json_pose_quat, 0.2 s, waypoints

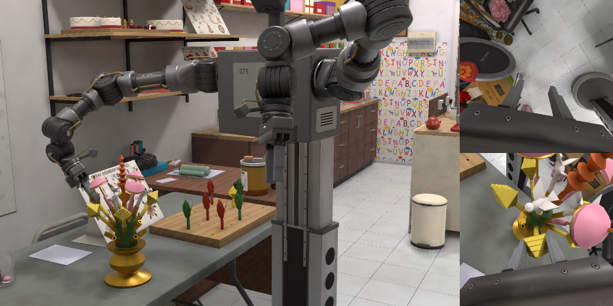R 392 -509 275, -21 61 -76, 48 74 47, 37. L 534 341 498, 29 17 -94, -57 -76 -31, 51. Base. Camera 1446 1004 769, -74 -64 -19, -65 76 -2
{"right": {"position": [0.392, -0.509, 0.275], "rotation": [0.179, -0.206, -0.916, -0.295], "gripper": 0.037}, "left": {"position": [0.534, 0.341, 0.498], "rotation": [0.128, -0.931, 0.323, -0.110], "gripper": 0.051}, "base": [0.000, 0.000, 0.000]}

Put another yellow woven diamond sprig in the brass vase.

{"right": {"position": [0.391, -0.506, 0.271], "rotation": [0.178, -0.206, -0.916, -0.295], "gripper": 0.001}}
